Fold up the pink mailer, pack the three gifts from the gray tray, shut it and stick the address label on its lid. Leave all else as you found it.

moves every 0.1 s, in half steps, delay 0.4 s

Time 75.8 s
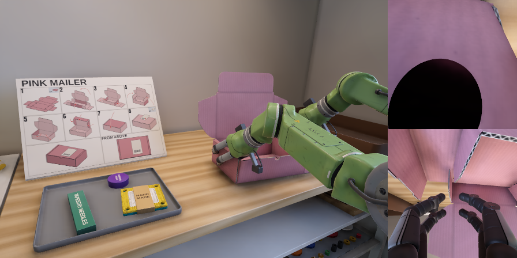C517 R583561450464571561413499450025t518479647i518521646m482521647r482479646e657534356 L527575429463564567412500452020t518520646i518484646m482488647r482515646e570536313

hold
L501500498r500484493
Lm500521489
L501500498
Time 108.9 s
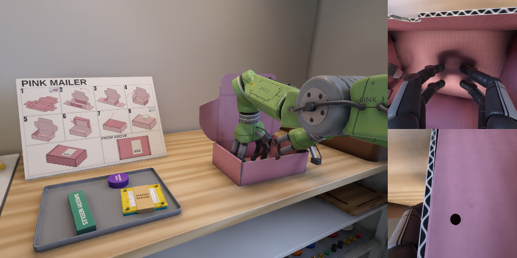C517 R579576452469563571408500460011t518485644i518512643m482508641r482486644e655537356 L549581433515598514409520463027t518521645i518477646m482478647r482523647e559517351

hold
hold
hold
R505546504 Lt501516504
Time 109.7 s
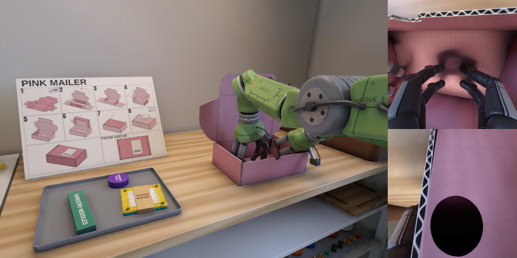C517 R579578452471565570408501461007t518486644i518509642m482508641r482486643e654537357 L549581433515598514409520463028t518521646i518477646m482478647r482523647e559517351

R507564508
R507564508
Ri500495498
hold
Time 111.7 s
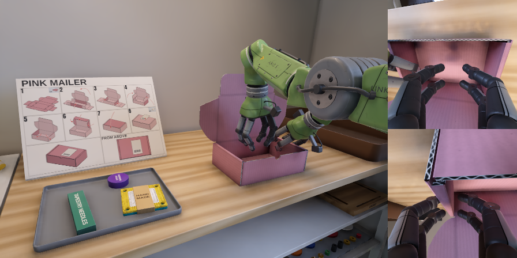C517 R580567452475577559408501461029t518476646i518521646m482521645r482476646e649530364 L552560427508599508409510460032t519525647i518477646m482478647r482523647e564508347

R551448505453484490500m500501500
R568452505455478497500
R572456506460478500500
R548472503476486499500e508448533
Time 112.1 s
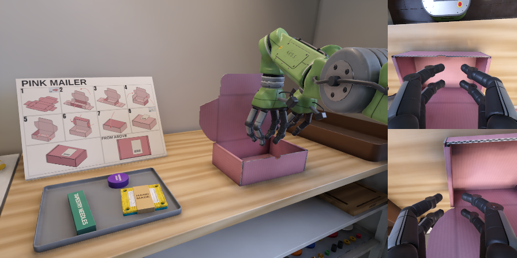C517 R581556451483592536409499460036t518474647i518525646m482525647r482474647e640523374 L554556421500600500409500460030t519523647i518477646m482478647r482523647e566507345

R518490499e502476514
Re498494506
R500500497
hold
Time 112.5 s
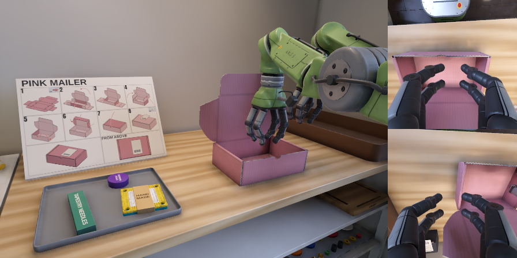C517 R593546451485599503415489449036t518473647i518526646m482526647r482473646e640509386 L554556421500600500408500460030t519523647i518477646m482478647r482523647e566506346

hold
R502498497 L501500498
R505498494
R503498492
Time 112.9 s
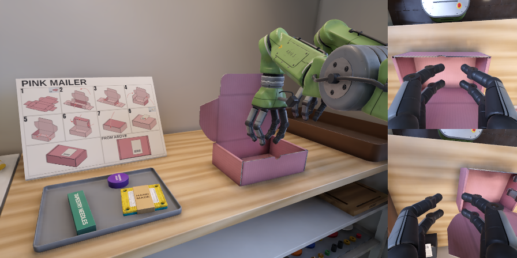C517 R596545451485599499416487447036t518473647i518526646m482526647r482473646e640506387 L554556421500600500408500460030t519523647i518477646m482478647r482523647e566506346

hold
hold
hold
B503500492
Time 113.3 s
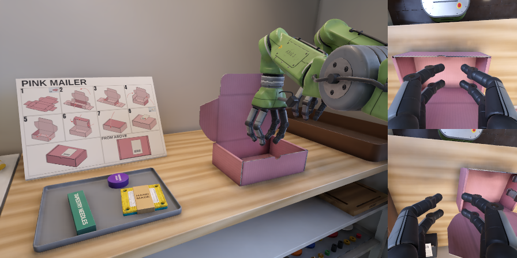C517 R596545451486599499416487447036t518473647i518526646m482526647r482473646e641506387 L555556421500600500408500460030t519523647i518477646m482478647r482523647e566506346

B508501477
B514502463
B516502459
B513501467
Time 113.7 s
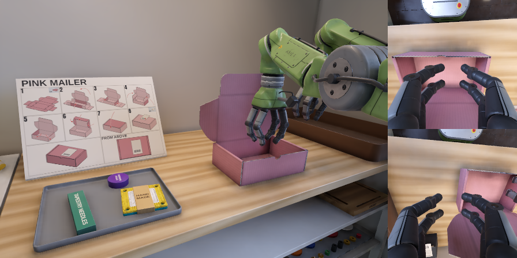C517 R596545451486599499416487448036t518473647i518526646m482526647r482473646e641506387 L555556421500600500408500460030t519523647i518477646m482478647r482523647e566506346

B506500484
hold
hold
R500496493500500500500
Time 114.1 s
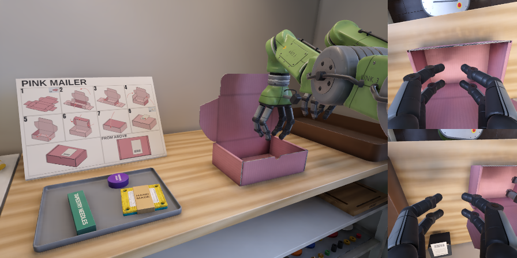C517 R608545458486599500411487457036t518473647i518526646m482526647r482473646e645506389 L563556433500600500405500470030t519523647i518477646m482478647r482523647e566506356

hold
hold
hold
hold
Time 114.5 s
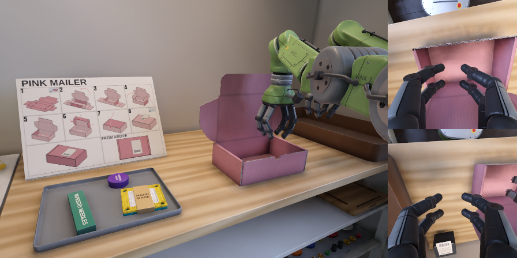C517 R610544458485599501410487458036t518473647i518526646m482526647r482473646e646506390 L565556434500600500404500471030t519523647i518477646m482478647r482523647e567506358

hold
R500496493
R500498497 L496498495500498500500t500502500i500497500m500497500r500502500
Re499498504 L477504481500488500500t500508500i500492500m500491500r500508500e492514487
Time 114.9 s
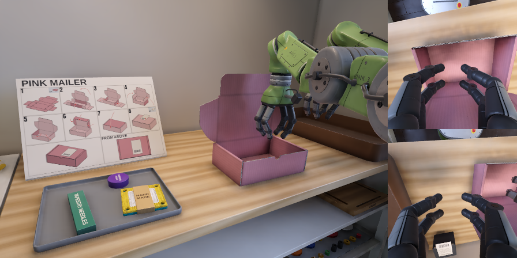C517 R610545459486599500410487458036t518473647i518526646m482526647r482473646e646506390 L565556435500600500404500471030t519523647i518477646m482478647r482523647e567506358

L460510463500476500500t500513500i500487500m500486500r500513500
L450510453500470500500t500516500i500483500m500483500r500517500
L447508454500470500500t500517500i500482500m500482500r500518500
L446508455500470500500t500517500i500481500m500482500r500518500
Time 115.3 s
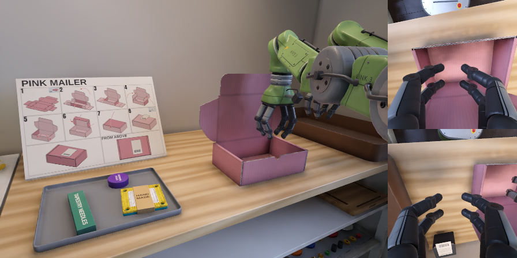C517 R610545459485599500410487458036t518473647i518526646m482526647r482473646e646505390 L563556433500600500405500468036t519526647i518474646m482474647r482526647e566507357

L445506460500470500500t500517500i500482500m500482500r500518500
L443504466500470500500t500516500i500482500m500482500r500518500
L441502469497472500500t500515499i500484499m500484499r500516499
L439500468497472500500t500509499
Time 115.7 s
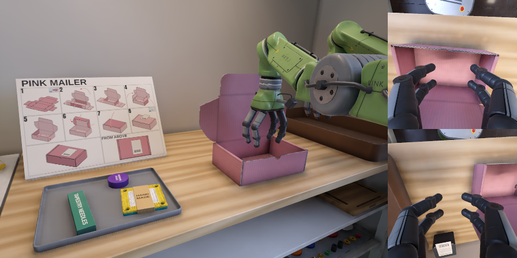C517 R610545459485599500410487458036t518473647i518526646m482526647r482473646e646505390 L553558424500600500414500450073t519545647i518456647m482456647r482544647e564509350

L438500470499470502500t500505499
L440500471500470500500i500498500m500498500
L440498471502472501500
L440498471500472503500
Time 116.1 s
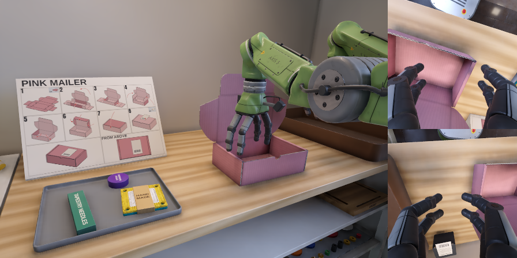C517 R610545459485599500410487458036t518473647i518526646m482526647r482473646e646505390 L541559417501600500427500432115t519565647i518435647m482435647r482565647e561510344

L440500471499470502500
L440500471500470500500
L440500471500472500500
L440500471499472502500
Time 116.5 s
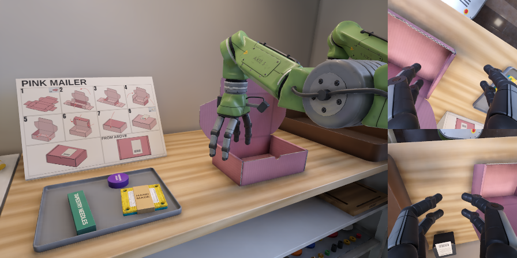C517 R610545459485599500410487458036t518473647i518526646m482526647r482473646e646505390 L527559410501600501444501417121t519568646i518431646m482431646r482568647e558511341

L440500471499470502500
L441500469499470502500
L440500466499472502500
L440500466502470501500
